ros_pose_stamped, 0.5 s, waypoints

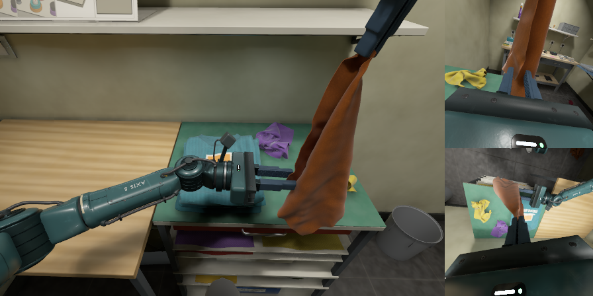R 418 -192 1313, 7 19 -98, -38 91 15, 2. L 426 -139 1046, -5 -100 -3, -100 5 0, 23. Base. Head 0 40. Camera 114 0 1393, 77 0 -64, 0 -100 0
right_pose: {position: {x: 0.4184, y: -0.1922, z: 1.3131}, orientation: {x: -0.188, y: 0.977, z: 0.086, w: 0.054}}
right_gripper: {position: 0.0019}
left_pose: {position: {x: 0.4264, y: -0.1389, z: 1.0456}, orientation: {x: 0.495, y: -0.519, z: 0.479, w: 0.505}}
left_gripper: {position: 0.0233}
base: {forward: 0.0000, left: 0.0000, turn_left: 0.000}
head: {pan: 0.001, tilt: 0.698}

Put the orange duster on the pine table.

right_pose: {position: {x: 0.4186, y: -0.1921, z: 1.3133}, orientation: {x: -0.189, y: 0.977, z: 0.086, w: 0.054}}
right_gripper: {position: 0.0000}
left_pose: {position: {x: 0.4287, y: -0.1417, z: 1.0449}, orientation: {x: 0.495, y: -0.519, z: 0.479, w: 0.505}}
left_gripper: {position: 0.0154}
base: {forward: 0.0000, left: -0.0001, turn_left: 0.000}
head: {pan: 0.000, tilt: 0.696}
